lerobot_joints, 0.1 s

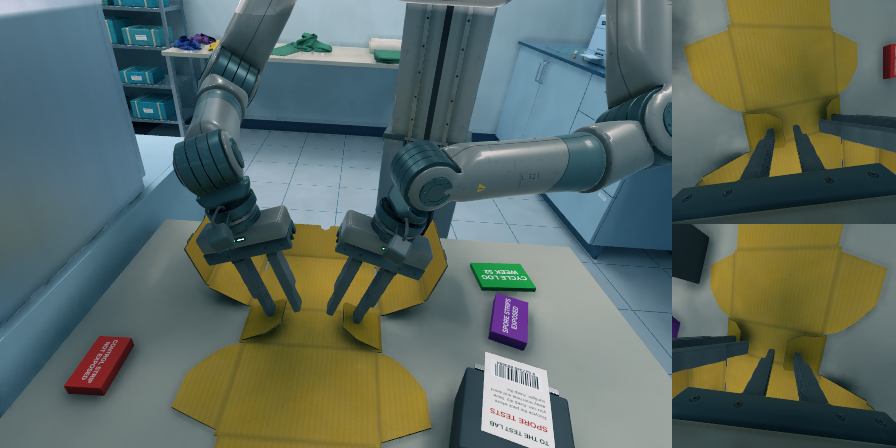R joints 27 22 -37 81 51 -86 14, 559 -152 42, -8 32 -95, 24 -92 -33, 35. L joints 36 14 -68 85 43 -69 74, 535 -51 43, 8 -32 -94, 24 -91 33, 35. Torso joints 945. Base. Camera 953 46 488, -80 -23 -55, -30 95 4
{"right_j1.pos": 26.7, "right_j2.pos": 22.2, "right_j3.pos": -37.3, "right_j4.pos": 80.5, "right_j5.pos": 51.1, "right_j6.pos": -86.0, "right_j7.pos": 14.3, "right_grip.pos": 27, "left_j1.pos": 36.2, "left_j2.pos": 14.2, "left_j3.pos": -68.2, "left_j4.pos": 84.7, "left_j5.pos": 43.4, "left_j6.pos": -69.3, "left_j7.pos": 74.4, "left_grip.pos": 27, "t1.pos": 945.3, "forward.pos": 0.0, "left.pos": 0.0, "turn_left.pos": 0.0}

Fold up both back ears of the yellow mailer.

{"right_j1.pos": 26.4, "right_j2.pos": 21.6, "right_j3.pos": -38.1, "right_j4.pos": 79.8, "right_j5.pos": 49.5, "right_j6.pos": -85.0, "right_j7.pos": 14.5, "right_grip.pos": 27, "left_j1.pos": 36.4, "left_j2.pos": 12.9, "left_j3.pos": -68.8, "left_j4.pos": 82.2, "left_j5.pos": 42.9, "left_j6.pos": -69.1, "left_j7.pos": 74.2, "left_grip.pos": 27, "t1.pos": 944.1, "forward.pos": -0.2, "left.pos": -0.1, "turn_left.pos": 0.0}
